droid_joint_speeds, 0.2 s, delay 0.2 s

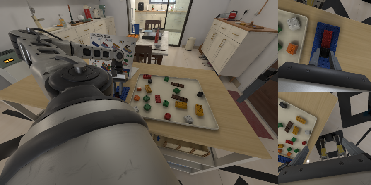R joints 111 9 -88 86 -69 96 -102, 402 27 263, 0 0 -100, 0 -100 0, 110. L joints 79 116 -99 110 103 -87 -139, 155 490 53, -24 -29 -93, -78 63 0, 30. Torso joints 371. Base. Head 62 44. Camera 79 72 447, 34 63 -70, 88 -47 0

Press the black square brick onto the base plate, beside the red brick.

[0.00, 0.00, 0.00, 0.00, 0.00, 0.00, 0.00, 0.00, -0.02, -0.02, -0.08, -0.02, -0.02, 0.09, -0.02, 1.00, 0.000, 0.000, 0.000, 0.00, 0.00, 0.00]
